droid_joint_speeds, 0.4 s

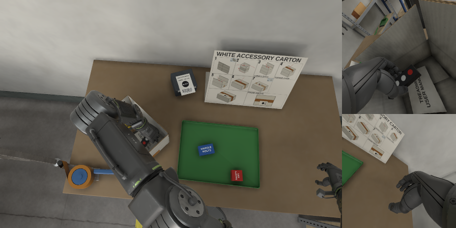R joints 18 27 -32 102 22 -64 16, 523 -137 229, 4 1 -100, 94 34 4, 41, tips 13 12 105, 18 67 105, 3 66 105, -10 66 103, -23 68 92. L joints 41 84 -114 82 159 -32 -144, 190 484 104, -3 16 -99, -14 98 16, 26, tips 13 -19 104, 18 -58 105, 4 -58 105, -10 -58 102, -23 -54 91. Torso joints 924. Base. Camera 109 259 1066, 23 22 -95, 68 -73 0

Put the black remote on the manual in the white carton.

[0.00, 0.00, 0.00, 0.00, 0.00, 0.00, 0.00, 0.48, 0.000, 0.000, 0.000, 0.000, 0.000, 0.000, 0.000, 0.000, 0.000, 0.000, 0.000, 0.000, 0.000, 0.000, 0.000, -0.61, -0.32, 0.58, -0.47, 0.04, -0.11, -0.11, 0.86, 0.000, 0.000, 0.000, 0.000, 0.000, 0.000, 0.000, 0.000, 0.000, 0.000, 0.000, 0.000, 0.000, 0.000, 0.000, 0.000, 0.000, 0.000, 0.000]
